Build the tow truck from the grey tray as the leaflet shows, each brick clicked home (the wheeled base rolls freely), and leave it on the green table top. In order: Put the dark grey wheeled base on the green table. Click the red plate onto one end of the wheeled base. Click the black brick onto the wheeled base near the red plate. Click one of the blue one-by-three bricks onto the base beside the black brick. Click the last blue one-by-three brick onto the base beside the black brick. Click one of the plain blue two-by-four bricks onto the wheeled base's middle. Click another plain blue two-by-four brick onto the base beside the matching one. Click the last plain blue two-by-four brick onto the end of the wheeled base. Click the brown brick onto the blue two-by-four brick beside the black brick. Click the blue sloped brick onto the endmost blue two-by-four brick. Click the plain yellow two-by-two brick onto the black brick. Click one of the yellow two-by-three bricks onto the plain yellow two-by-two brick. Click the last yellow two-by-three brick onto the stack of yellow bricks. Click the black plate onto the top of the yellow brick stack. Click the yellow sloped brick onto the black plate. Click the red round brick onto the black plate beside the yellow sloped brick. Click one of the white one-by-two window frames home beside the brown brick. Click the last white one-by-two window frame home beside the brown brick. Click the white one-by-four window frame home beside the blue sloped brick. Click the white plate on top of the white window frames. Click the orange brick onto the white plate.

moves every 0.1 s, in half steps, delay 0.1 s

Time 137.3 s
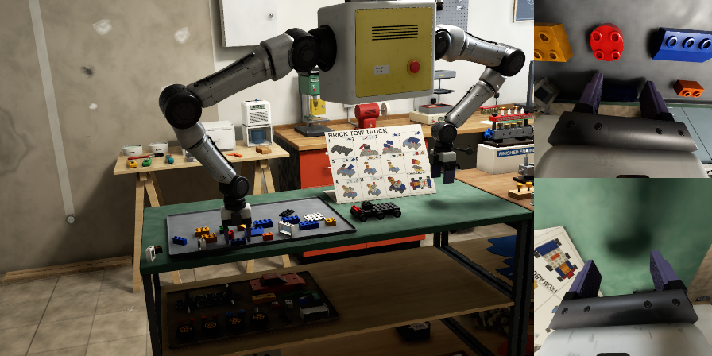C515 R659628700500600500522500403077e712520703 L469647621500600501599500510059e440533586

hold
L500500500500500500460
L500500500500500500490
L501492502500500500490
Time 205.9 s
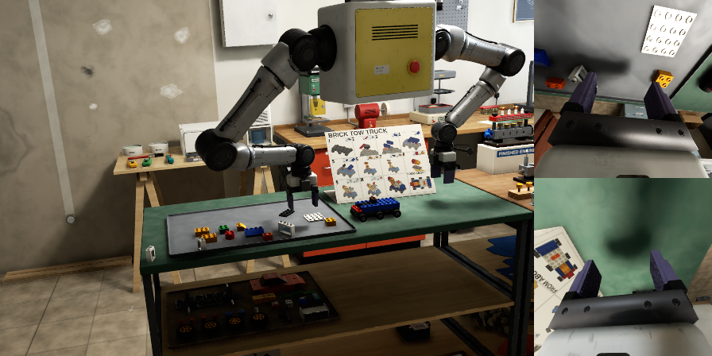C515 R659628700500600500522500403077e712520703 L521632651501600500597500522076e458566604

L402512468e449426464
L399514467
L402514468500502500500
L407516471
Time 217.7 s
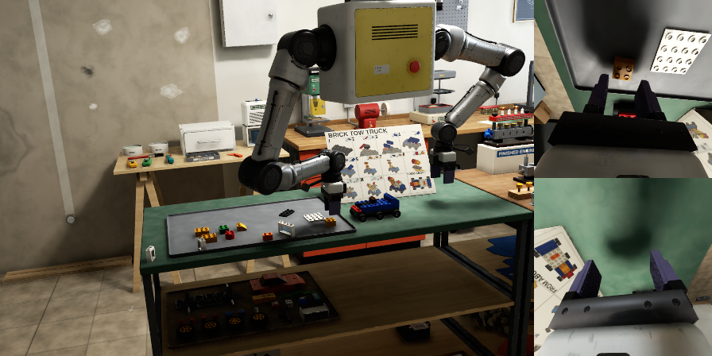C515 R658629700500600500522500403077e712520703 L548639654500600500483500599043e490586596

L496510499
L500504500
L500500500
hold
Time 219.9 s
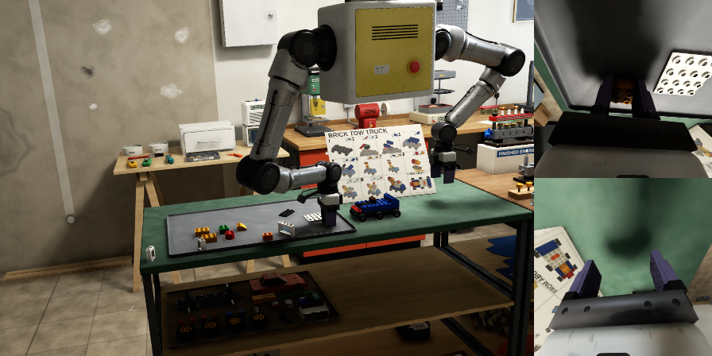C515 R659628700500600500522500403077e712520703 L546648653500600500482500598031e490586596

hold
L500498500
L503488501
L508476504
L523464512
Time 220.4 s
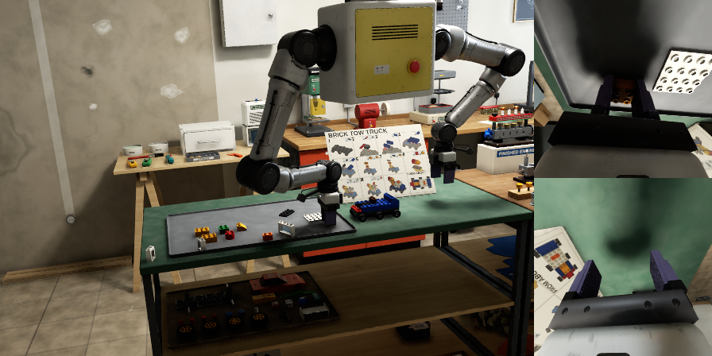C515 R659628700500600500522500403077e712520703 L546647653500600500482500598031e490586596

L538458519498498501500
L558454530e545520534
L568456535500496500500e556524543
L573458538e565524544
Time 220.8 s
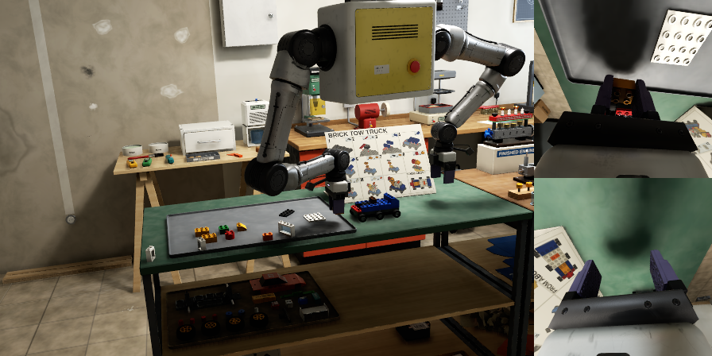C515 R659628700500600500522500403077e712520703 L555638658500600500481500598031e495589600

L575460537500496500500e571520544
L577462538e574514548
L574468539500498500500e572510546
L562484530500498500500e560508537
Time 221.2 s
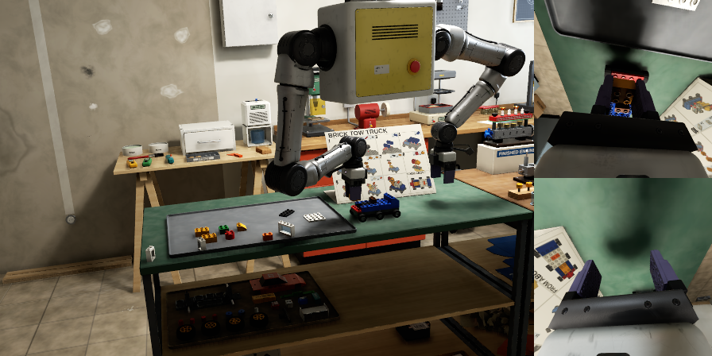C515 R659628700500600500522500403077e712520703 L571630666500600500479500598031e510593610

L547500523e544504526
L525512513501498497500e523502512
L508514506e505500503
L500510500
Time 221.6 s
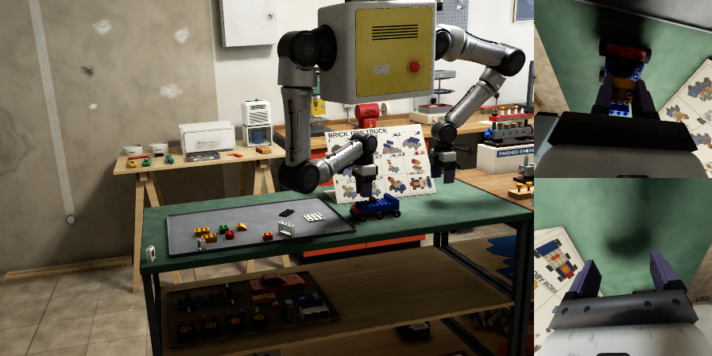C515 R659628700500600500522500403077e712520703 L580630671501600500477500597031e520594616

L499504498
hold
hold
hold
L503510501
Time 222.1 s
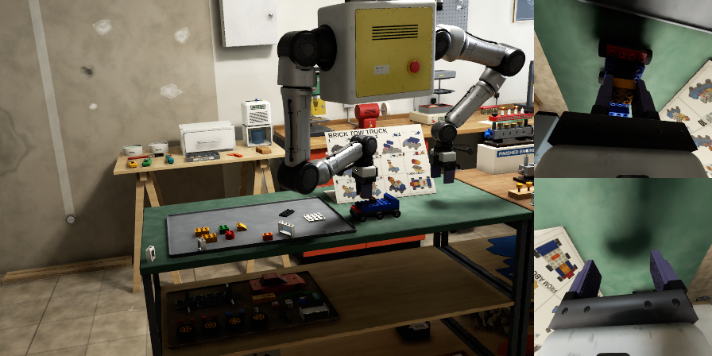C515 R659628700500600500522500403077e712520703 L580631670501600500477500597031e519594615

L504518501499500503500
L504520501
L504516501
L503512501
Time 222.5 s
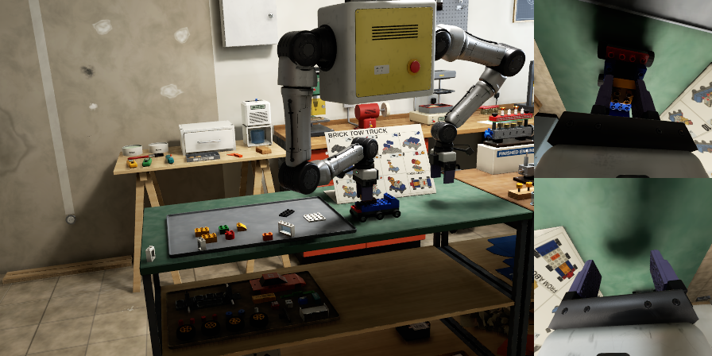C515 R659628700500600500522500403077e712520703 L580634670500600500477500597031e520594615

L502508499
L500506500
L500504500
L497506499
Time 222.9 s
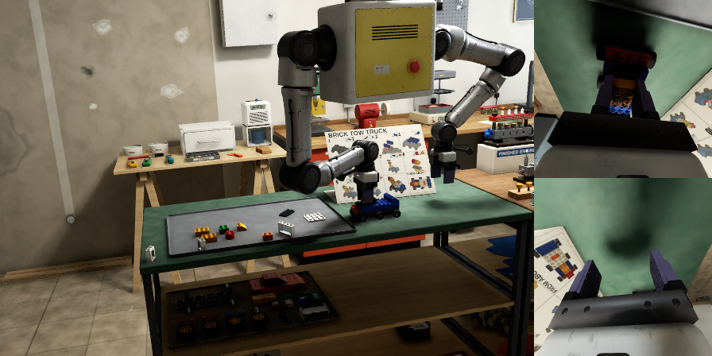C515 R659628700500600500522500403077e712520703 L581636671500600500477500597031e521594615

L497508499
L497512497
L497518497499500503500
L497518497
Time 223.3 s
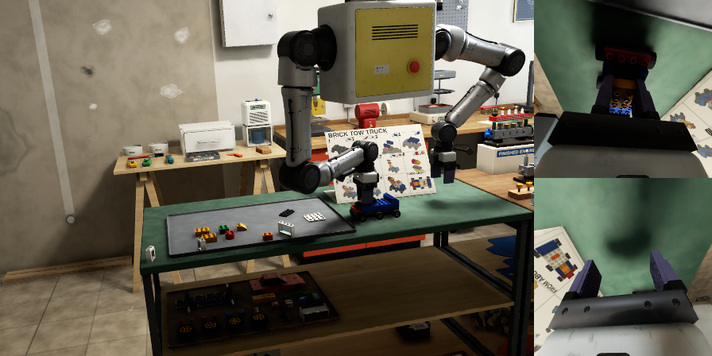C515 R659628700500600500522500403077e712520703 L580636671500600500477500597031e520594615

L496518495
L494518496
hold
L497514497
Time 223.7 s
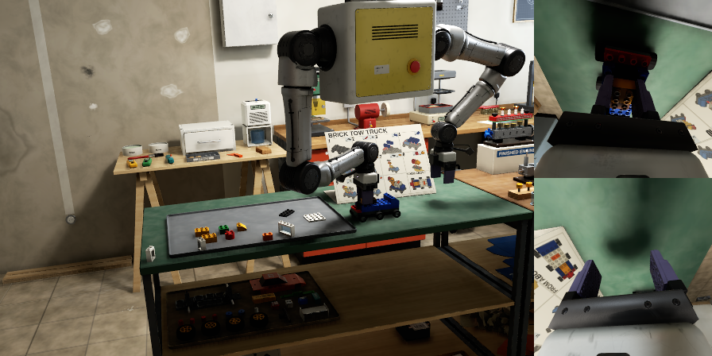C515 R659629700500600500522500403077e712520703 L580637671500600500477500597031e521594615

L499508498
L500506500500500500500
L500502500
hold
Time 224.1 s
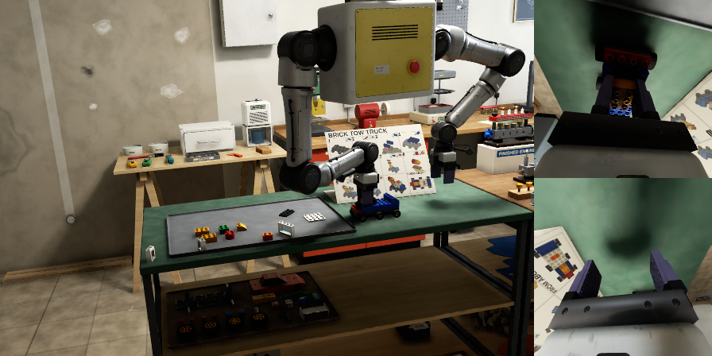C515 R659629700500600500522500403077e712520703 L581637671500600500477500597031e521594615

hold
hold
L500502500500500500510
L500502500500500500506
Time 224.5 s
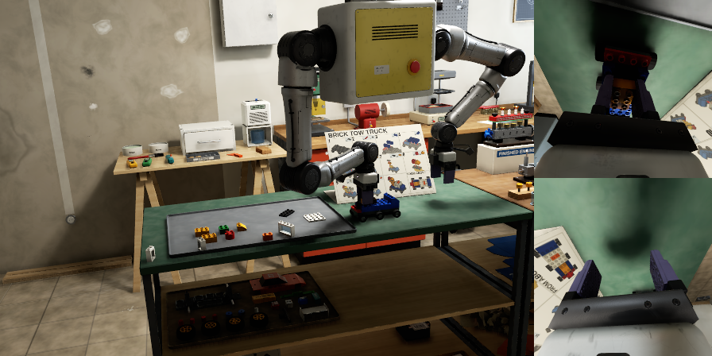C515 R659628700500600500522500403077e712520703 L581637671500600500477500597031e521594615

hold
hold
L500492500
L500478500e496500508
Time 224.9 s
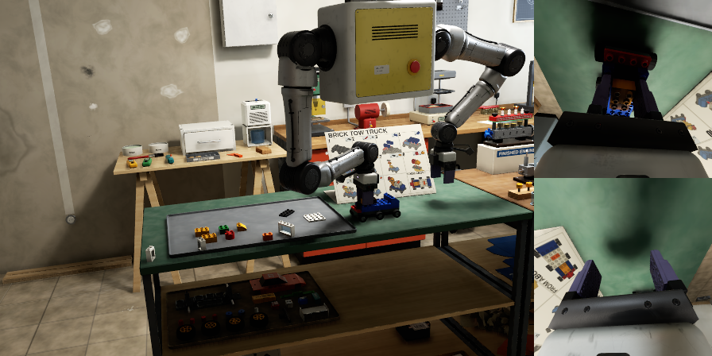C515 R659628700500600500522500403077e712520703 L581637671500600500477500597037e521594615

L491464497e489498504
L470458493e475498495
L442466483e453496479
L416486474e430494466
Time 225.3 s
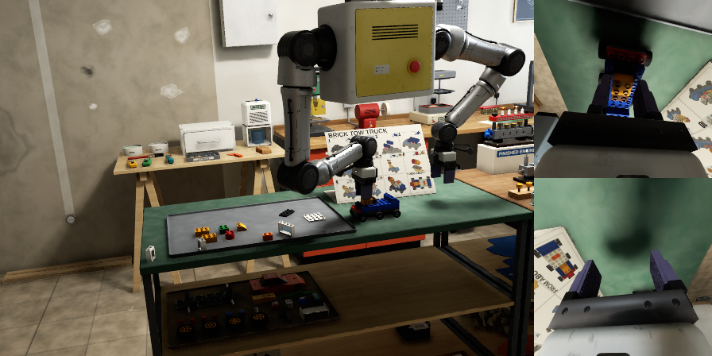C515 R659628700500600500522500403077e712520703 L578630670501600500477500597037e518594615

L400500469498500501506e414486456
L393506469e409480451
L395506468e411472451
L395506468501500502500e411466451
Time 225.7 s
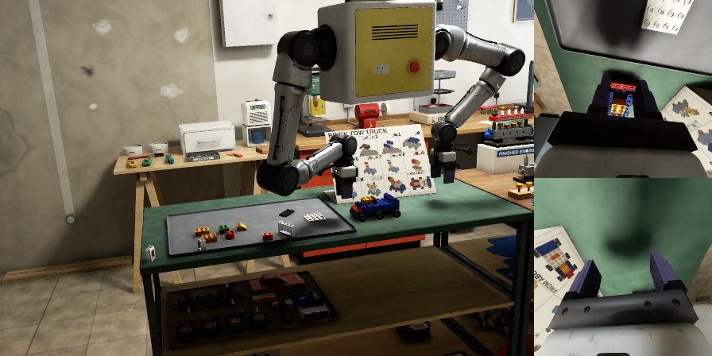C515 R659628700500600500522500403077e712520703 L558629664501600500477500597037e501591606

L395504468e411460451
L395506468e413454452
L395506468e416448453
L395504468e418440455
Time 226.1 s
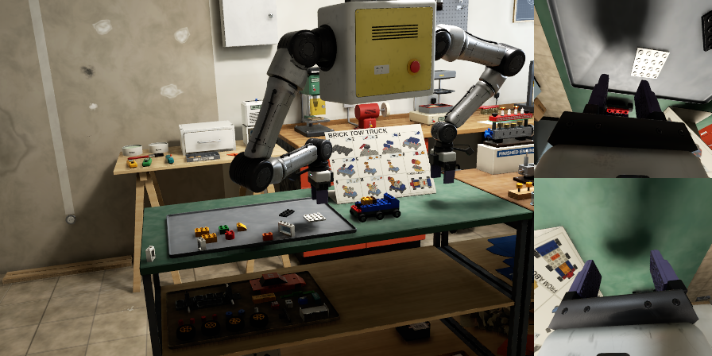C515 R659628700500600500522500403077e712520703 L536630657500600500477500597043e483583596

L396506470e423436457
L396506470e426430461
L397510468e431428463
L395512468e437426466
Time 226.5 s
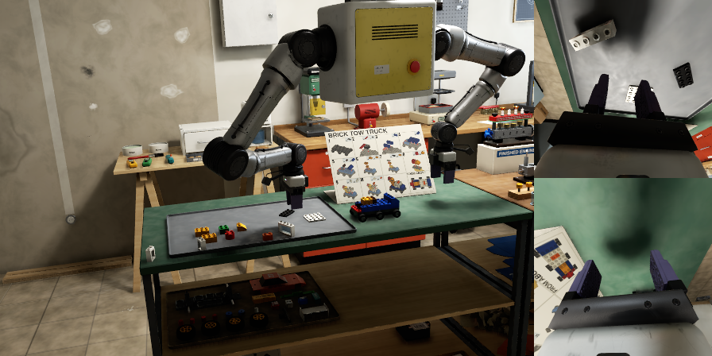C515 R659628700500600500522500403077e712520703 L514631651500600500477500597043e466569586

L395514468500498500500e445426472
L396514470e450426476
L398514470e456428481
L397514468e460430486
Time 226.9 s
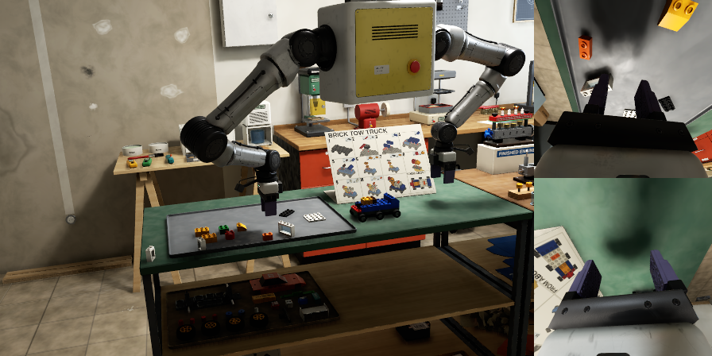C515 R659628700500600500522500403077e712520703 L492633644500600500476500597043e454553580

L397514468
L396514470
L398512470
L400512469
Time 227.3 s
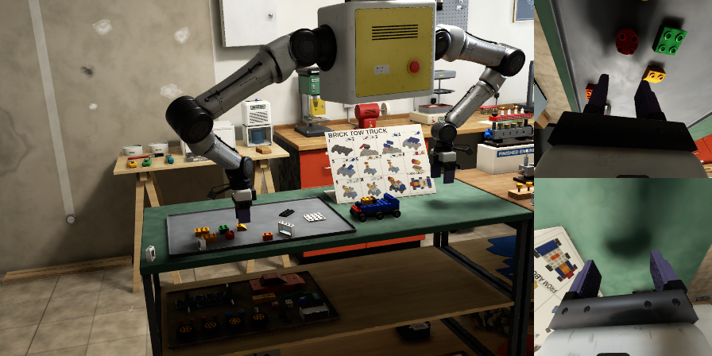C515 R659629700500600500522500403077e712520703 L470637637500600500476500597043e446540577

L409514472
L426514478
L449514485
L470514491
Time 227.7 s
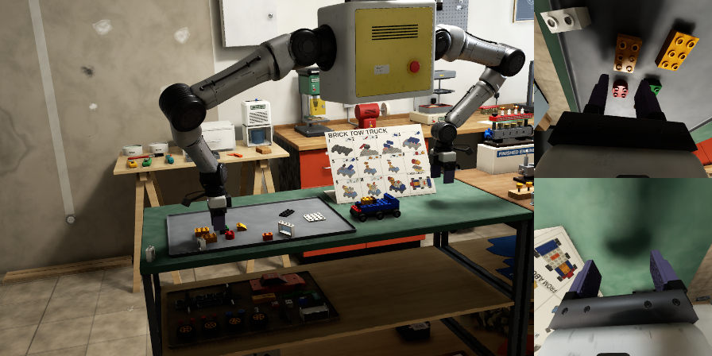C515 R659629700500600500522500403077e712520703 L451639631500600500476500597043e443532577

L488512495
hold
hold
hold
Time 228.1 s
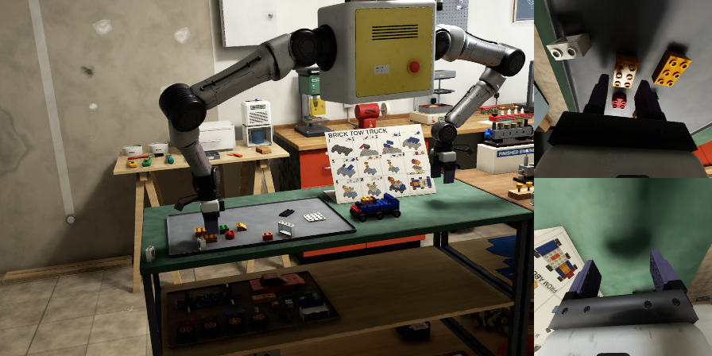C515 R659628700500600500522500403077e712520703 L447641630500600500476500597043e443533577

L500514500
L500528500500498500500
L500532500
L500526500
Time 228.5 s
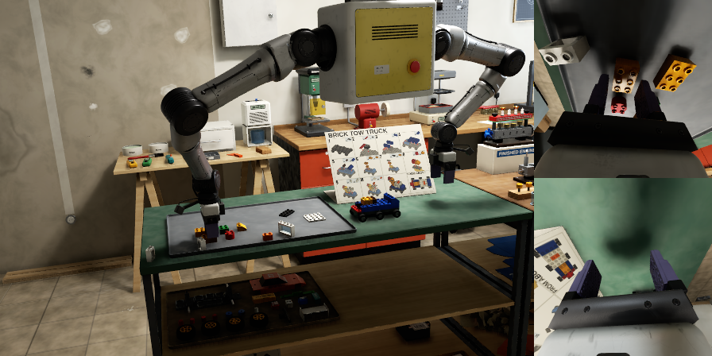C515 R659628700500600500522500403077e712520703 L447645630500600500475500597043e444535577

L500520500
L502516499
hold
hold
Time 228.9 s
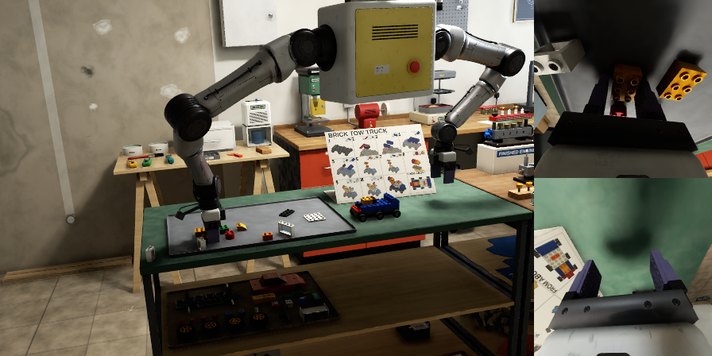C515 R659628700500600500522500403077e712520703 L447649630500600500475500597043e446540578

L497500499500500500460
L500500500500500500460
L500500500500500500460
L500500500500500500462
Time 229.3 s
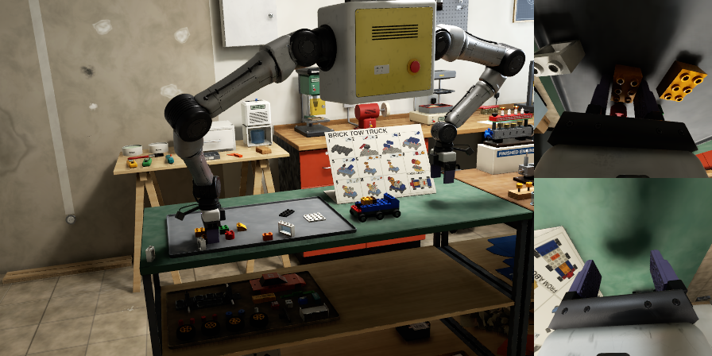C515 R659628700500600500522500403077e712520703 L447649630500600500475500597034e446540578

hold
hold
L500498500
L500486500
L504470501
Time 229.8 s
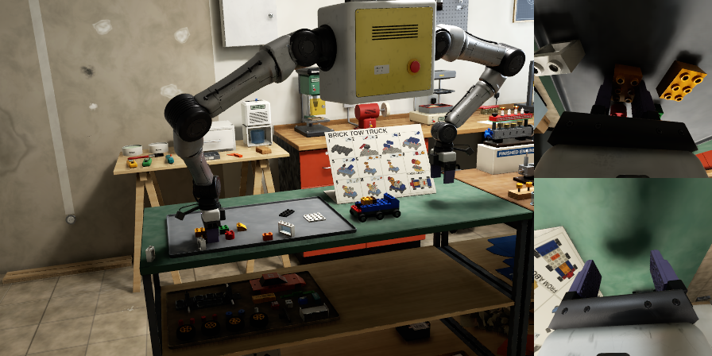C515 R659628700500600500522500403077e712520703 L447649630500600500475500597031e446540578

L519458507
L542454514
L572464523
L595478528
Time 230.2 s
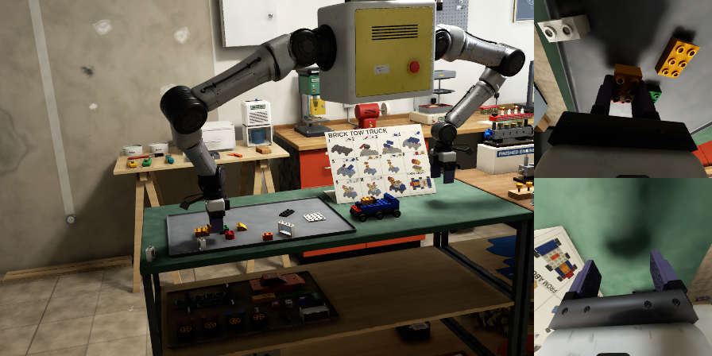C515 R659629700500600500522500403077e712520703 L453640632500600500475500597031e444534577

L607486531
L607486531e520546508
L605484532
L603484532500502500500
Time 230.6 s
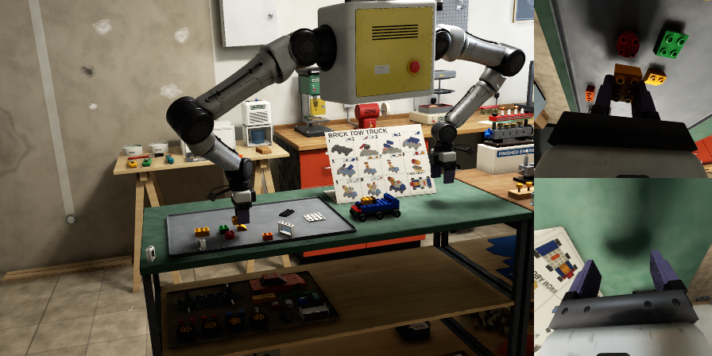C515 R659628700500600500522500403077e712520703 L475637638500600500475500597031e447542577

L607486531
L607486533
L605484533
L605484532
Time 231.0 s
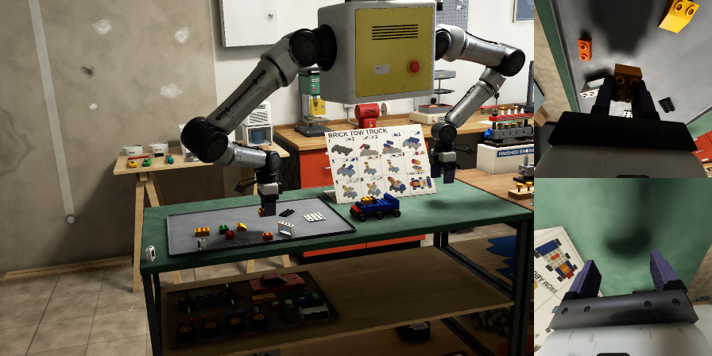C515 R659628700500600500522500403077e712520703 L497633645500600500476500597031e455556580

L605486532e557572534
L605490532e563570541
L605492532e572570542
L607492531e579566542
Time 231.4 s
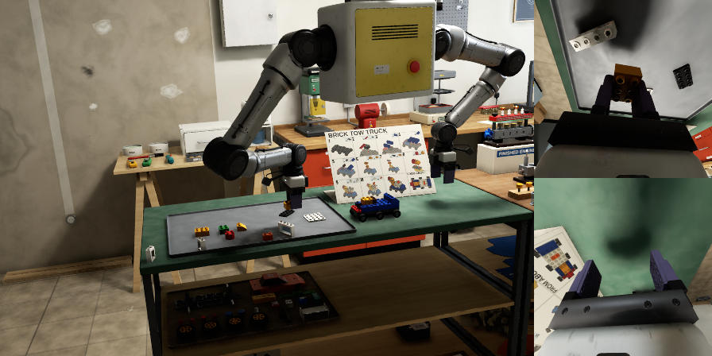C515 R659628700500600500522500403077e712520703 L519631652500600500476500597031e468571587

L607494531e582562545
L607494533e585554548
L607494531499502498500e587548550
L607494531e589540549
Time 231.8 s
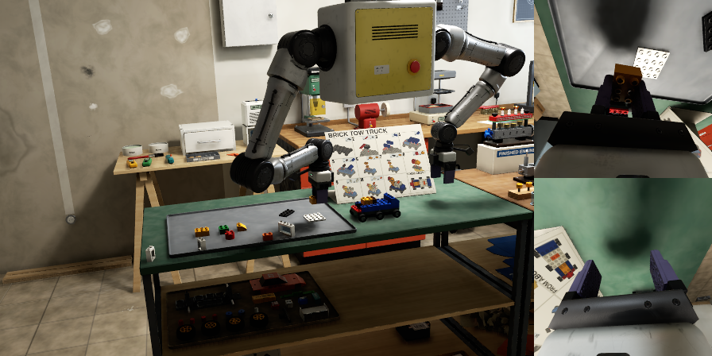C515 R659628700500600500522500403077e712520703 L542629659500600500476500597031e485585597

L605494532e591534549
L605492532e592528550
L605494532e591522549
L600496529e587514548
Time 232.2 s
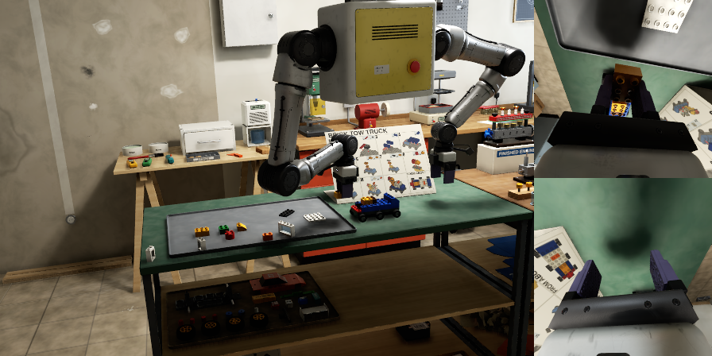C515 R659629700500600500522500403077e712520703 L565628666500600500477500597031e505592607

L586498525500500500500e574506539
L566502521e558502530
L540508512
L519512507
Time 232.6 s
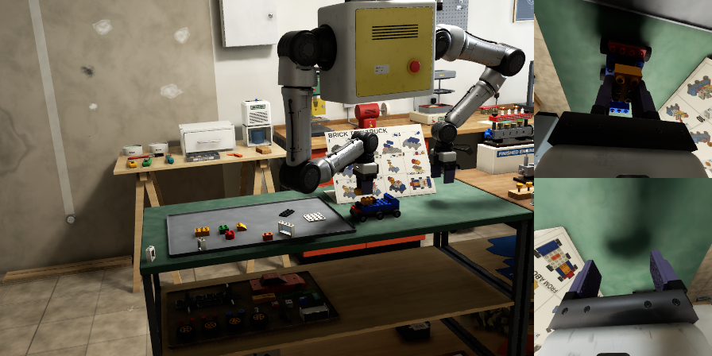C515 R659628700500600500522500403077e712520703 L581628671500600500477500597031e521594616

L506508500
L502502499
hold
hold
hold
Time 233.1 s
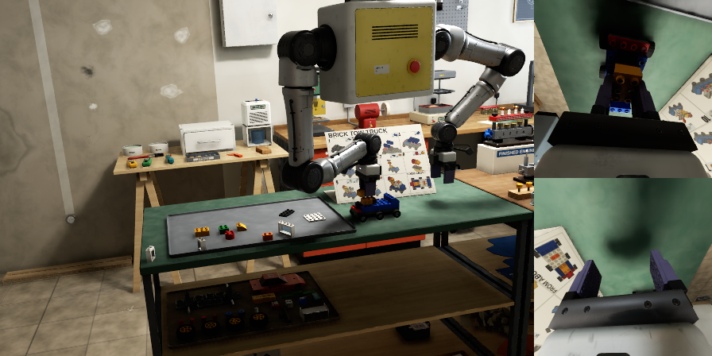C515 R659628700500600500522500403077e712520703 L583629671500600500477500597031e523594617

L500506500
L500510500
L500510500
L500508500
L500506500
